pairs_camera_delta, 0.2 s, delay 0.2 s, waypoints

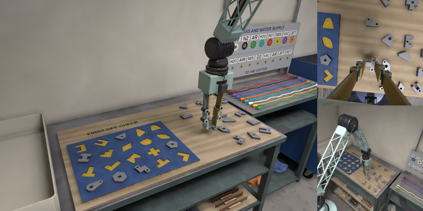R 234 76 1074, 0 89 46, 90 -19 38, 37. Base. Camera 1485, 0 -89 -45

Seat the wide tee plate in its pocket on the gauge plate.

position x=-34 y=+5 z=-30 rotation rx=-0.6 ry=+9.6 rz=+4.7 grip=-8 | base forward=+0 left=+0 turn_left=+0.0
